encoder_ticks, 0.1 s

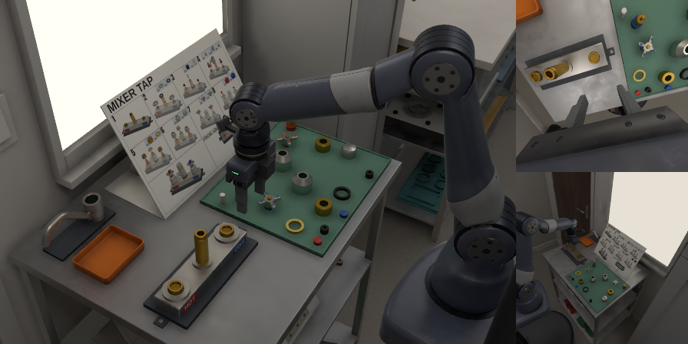R joints -26 28 81 0 71 18, 468 200 1026, 0 0 -100, 14 -99 0, 56. Torso joints 496. Base. Camera -145 928 1917, 48 -59 -65, -77 -64 1
1753,2366,2968,2049,2854,2251,56,496,0,0,2048

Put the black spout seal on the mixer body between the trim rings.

1833,2325,3060,2046,2806,2172,56,496,0,0,2048
